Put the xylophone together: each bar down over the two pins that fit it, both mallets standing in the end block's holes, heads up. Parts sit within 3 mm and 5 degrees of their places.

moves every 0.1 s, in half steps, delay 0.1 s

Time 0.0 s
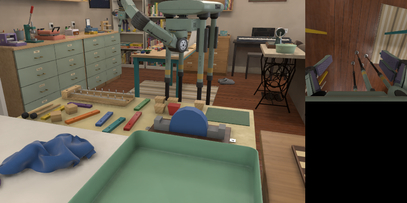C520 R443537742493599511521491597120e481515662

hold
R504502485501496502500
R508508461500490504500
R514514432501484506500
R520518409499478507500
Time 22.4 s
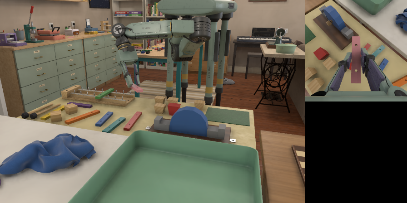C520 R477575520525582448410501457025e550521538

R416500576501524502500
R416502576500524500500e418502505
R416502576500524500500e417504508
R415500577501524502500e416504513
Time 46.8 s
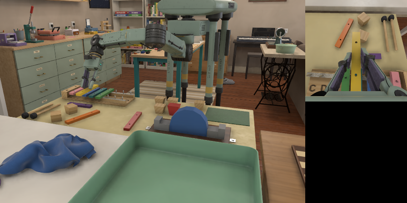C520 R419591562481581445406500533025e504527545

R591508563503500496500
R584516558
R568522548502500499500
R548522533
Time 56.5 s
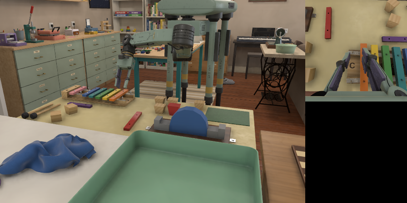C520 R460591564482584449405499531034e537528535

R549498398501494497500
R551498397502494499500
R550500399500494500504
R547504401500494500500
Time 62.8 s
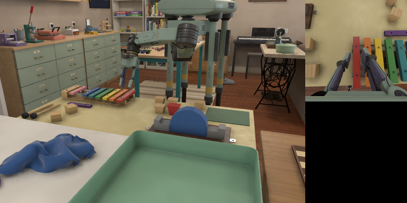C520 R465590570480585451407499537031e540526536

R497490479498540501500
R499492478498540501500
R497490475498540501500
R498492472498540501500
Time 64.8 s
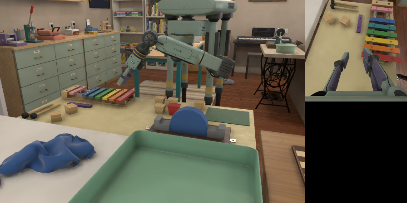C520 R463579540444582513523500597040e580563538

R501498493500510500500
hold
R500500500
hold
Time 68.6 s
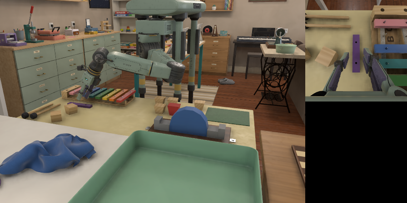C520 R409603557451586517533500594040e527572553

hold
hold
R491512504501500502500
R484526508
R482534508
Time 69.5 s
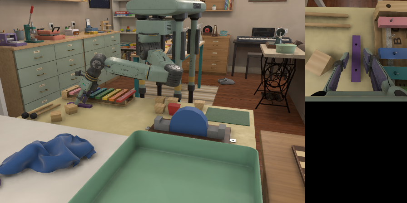C520 R405611558450585517532500595040e524576553

hold
hold
hold
R500476500
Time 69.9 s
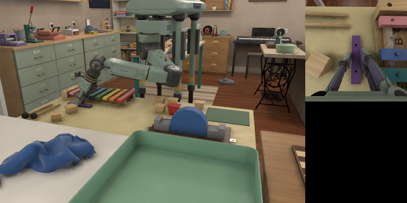C520 R404612559450585517533500595025e523577553

R500450500
R500422504
R500410509500498500500
R499430516500488500500
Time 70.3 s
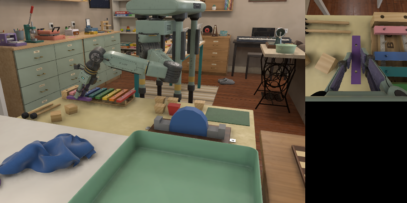C520 R404600559450585517532500595025e523571552

R497462521501476502500
R498482519501468502500
R499490516500464500500e506484499
R500494518502464499500
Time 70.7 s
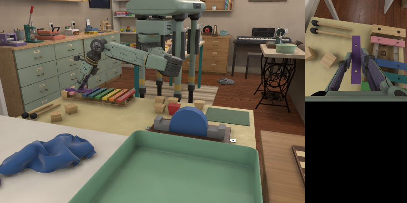C520 R404591563448585507514500599025e523564551

R498496519500464500500
R499498521500462500500
R498500523500462500500
R498500523500464500500
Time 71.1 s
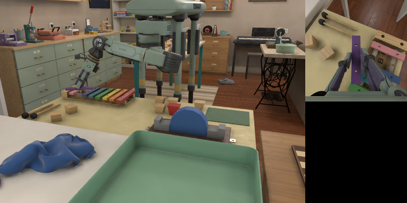C520 R404591567448585493487500599025e522559551

R500500524500464500500
R498500525500462500500
R498500525502460499500
R498500525502462499500
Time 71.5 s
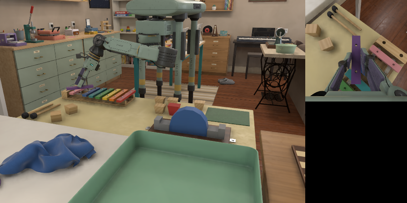C520 R403591572451585479461500592025e516553549

R500500524500464500500
R500500524500464500500
R499498522500462500500
R499500522499462498500
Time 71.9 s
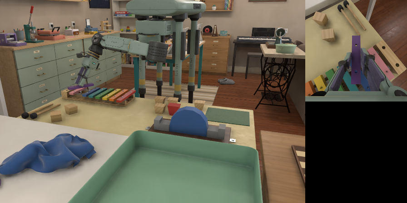C520 R403591577459585467437499578025e506546548

R500500524499462498500
R499500521502462499500
R500502518502462499500
R500502515500462500500e440466513
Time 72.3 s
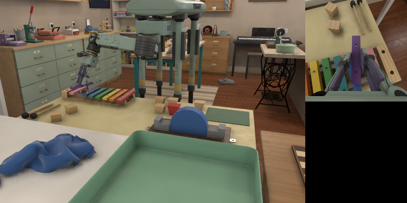C520 R403591582470585458418499557025e491540548

R500502518500464500500e444454517
R498506529500470500500e440462519
R498514543500480500500e438484518
R498518547500490500500
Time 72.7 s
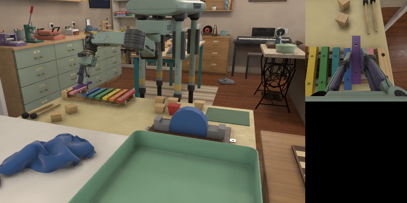C520 R403592587481585451407500536025e479533551

R499518540
R500510524
R500504509
hold
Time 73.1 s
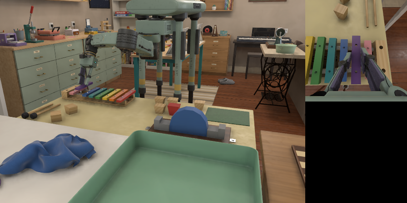C520 R403595594482585451406500534025e470533554

hold
R500508500500498500500
R501518502
R501524502
R501526502
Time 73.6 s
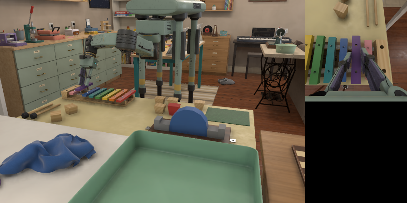C520 R403597594482585451406500533025e469534554

R500526500
R500524500500500500510
R500516500500500500506
hold
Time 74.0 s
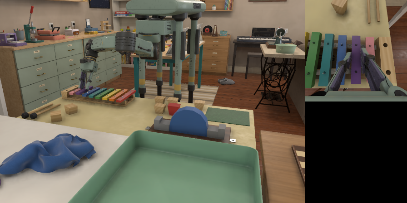C520 R403602594483585451406500533026e468536553

R501502502
hold
hold
hold
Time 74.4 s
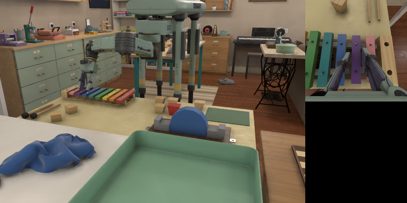C520 R403603594482585451406500533031e468537553

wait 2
R499474498
R497450493502500499500
R482442471507500497500
R466452445513500494500
R453474423517500494500
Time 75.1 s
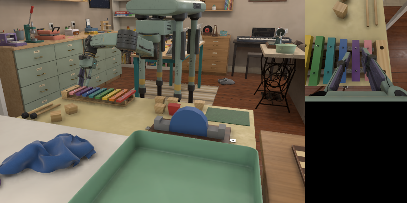C520 R401595592483587453406500533031e471533553

R447492410521500493500
R444502403523498492500
R441504402523500492500
R442504404522500494500
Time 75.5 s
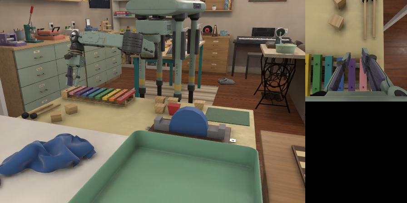C520 R391592574489593466405501533031e476537551

R442504404522500494500
R441502402521500493500e457528507
R443504405521500493500
R442506408523500492500
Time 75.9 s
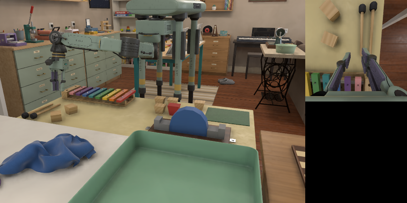C520 R379592553494598482405500533031e471542551

R447510414523500492500
R456530430517500494500
R467552447508498498500
R481560469
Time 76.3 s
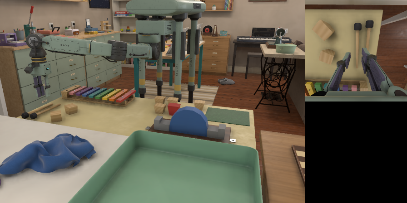C520 R368594536500600500405501532031e455546557

R492552488
R498532501
hold
hold
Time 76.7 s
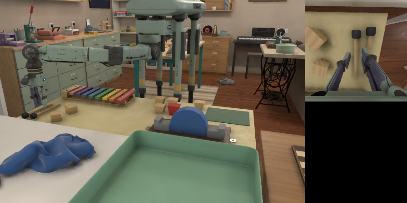C520 R366605532500600500405500532031e452551558

R500500500
R500502500
R500514500500502500500
R502528499
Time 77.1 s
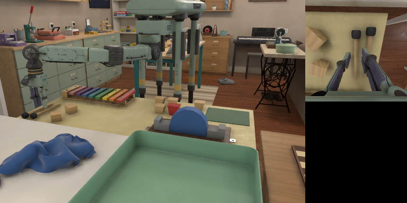C520 R366605532500600500405500532031e452551558

R502534499500502500500
R500532500
R500524500
R500516500500500500469
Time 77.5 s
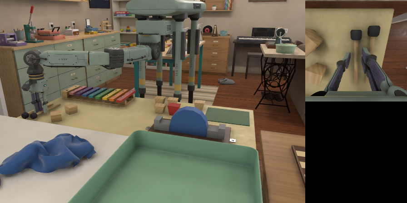C520 R366612532500600500406500533031e452555557

R500510500
hold
R500502500
hold
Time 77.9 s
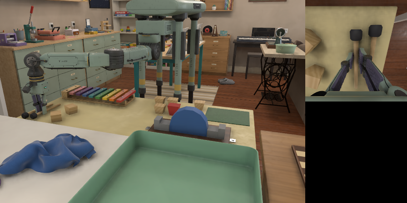C520 R366614532500600500406500533011e452556557

hold
R500476500
R500450500498500501500
R501438502489502505500
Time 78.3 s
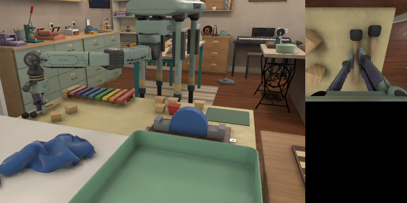C520 R366611532500600500406500533010e452555557

R504440505479502507500
R507442506472502511500
R508438507468504513500
R509436509467504513500
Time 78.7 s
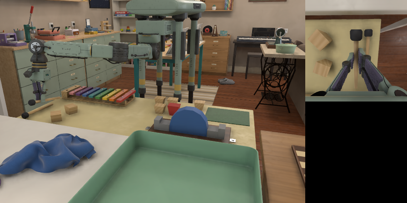C520 R367598533494598483406500534010e459547555

R506436508465504514500
R506438508465504514500e535462495
R506438508465504514500
R507438510465502514500
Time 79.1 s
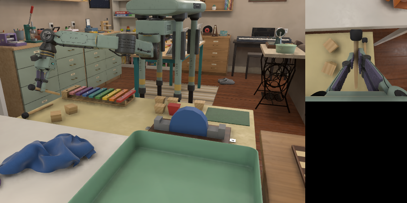C520 R368584535483589459407499538010e468538553

R510440511467502513500
R512442516465504514500
R516446521466504516500
R519454526469508514500e530488497
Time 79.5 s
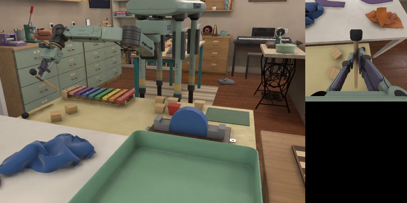C520 R370572538473573438408500540010e474529554

R521460530471512514500e533506491
R520470528478522510500e547512487
R517478527486530509500
R518482529488536508500
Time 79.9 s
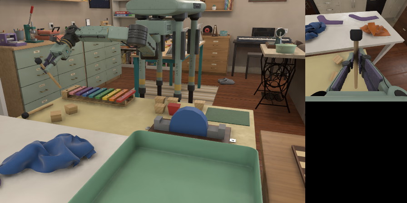C520 R375564544458558430414500551010e482528552

R519486531488536508500
R521490535491536509500
R523492540493536510500
R527494543492538511500
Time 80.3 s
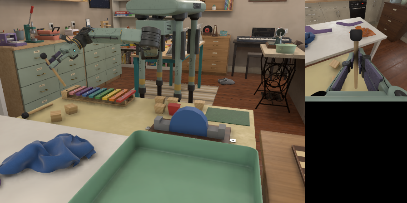C520 R379561551438549439430500572010e497531551

R527494543492538511500
R529494544492538512500e583538508
R529494544494536511500e585534511
R527494545494536511500e581540513
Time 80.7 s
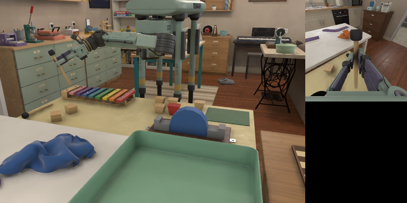C520 R385560560420541456452500588010e514538551

R527494545495538513500e577544519
R527496545497538512500e577536524
R528496546497538512500e577526528
R527496545498536514500e570514531
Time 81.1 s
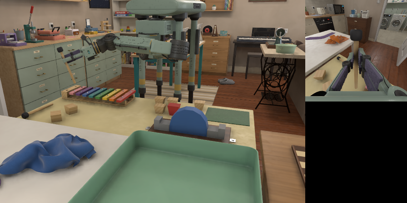C520 R391559570408532478477500597010e531546555

R529496544500538513500e563498537
R529496544501538513500e556470540
R530494546502538514500e547438544
R527496545502538514500
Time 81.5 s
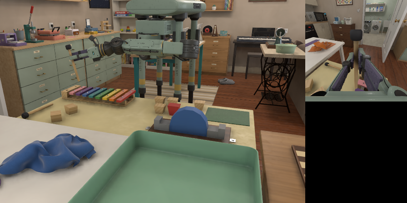C520 R397557580402522503503500600010e544546562

R522496538501536513500e507396539
R516498534503536512500e485410525
R513500532503536512500e473436508
R509502529506536513500
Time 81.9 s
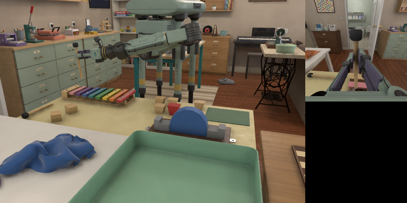C520 R401557588405512529529500596010e548527570

R504506531505536511500
R489516552503524507500
R469528572502512504500
R447536571
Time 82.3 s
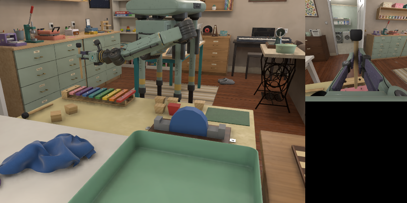C520 R400559598413504548549500587010e540524566

R433542555
R439538539
R458526524
R479512512
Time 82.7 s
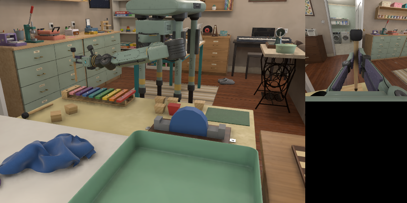C520 R388567608413504550550500587010e527544554

hold
hold
R500500500
R500502500
R498516501
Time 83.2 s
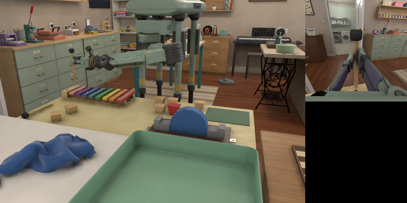C520 R386568609413504549549500587010e524548552

R498530501500498500500
R498532501
R500528500
R500524500
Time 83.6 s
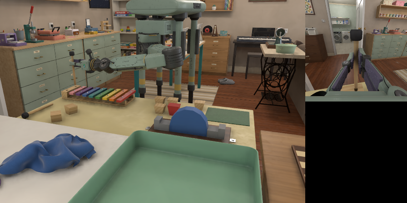C520 R386572610413504548548500587010e524554551

R500528500499500498500
R500530500
R500532500
R500526500
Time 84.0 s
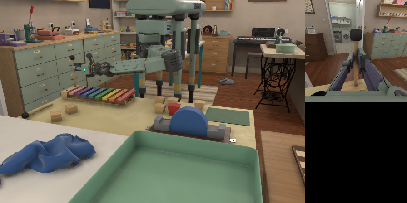C520 R386578610413505548548500588010e524558551

R500520500
R500512500
R500506500500500500510
R500502500500500500506
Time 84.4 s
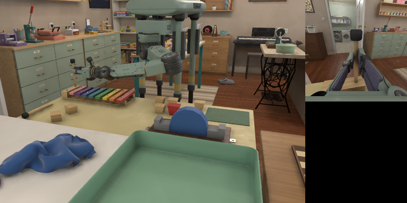C520 R386583610413505548548500588010e523561551

hold
hold
hold
hold
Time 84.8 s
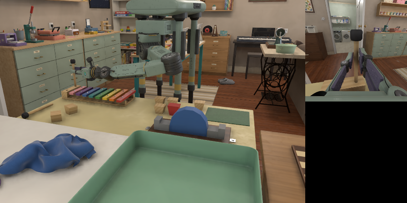C520 R386583610413505548548500588017e523561551

hold
hold
hold
hold
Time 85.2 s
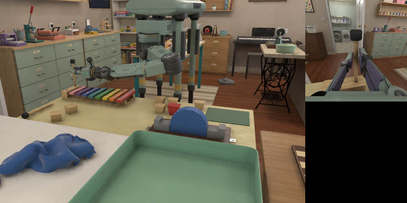C520 R386583610413505548548500588017e523561551

hold
hold
hold
hold
